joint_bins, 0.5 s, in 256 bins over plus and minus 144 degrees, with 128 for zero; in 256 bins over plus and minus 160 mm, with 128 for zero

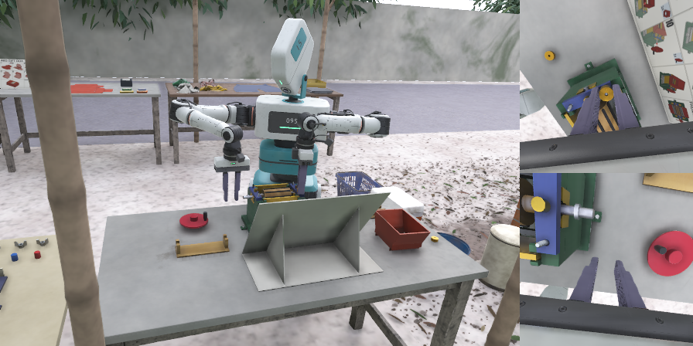R joints 105 49 -104 108 -82 84 37, 440 -219 99, 0 0 -100, 36 -93 0, 30. L joints 103 19 -91 88 102 -94 -16, 464 47 170, 0 0 -100, 100 8 0, 25. Torso joints 291. Base. Camera 1764 -42 748, -93 -5 -37, -7 100 5

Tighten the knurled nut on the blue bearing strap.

128 128 128 128 128 128 128 61 126 128 131 128 126 126 72 1 128 128 128 128
